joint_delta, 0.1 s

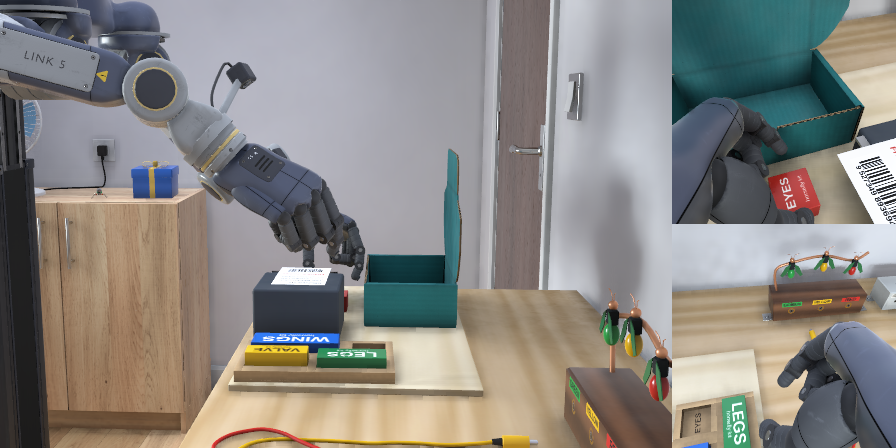R joints 100 96 -104 111 82 -27 57, 454 -381 181, 27 46 -85, 87 -50 0, 19, tips 15 23 124, 15 70 125, 6 44 74, -10 40 66, -21 39 60. L joints 47 44 -100 107 16 -51 82, 459 -22 66, 4 -57 -82, -100 0 -5, 34, tips 15 -12 125, 15 -80 125, 6 -44 74, -10 -40 66, -21 -39 59. Torso joints 573. Base. Camera 524 -1268 347, -5 99 -16, 100 5 0

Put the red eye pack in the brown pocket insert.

R500499498500496502503499t500501500i500500500m500500500r500500500l500500499 L501499499498499502500501t500500500i500500500m500500500l500500500 B500500500
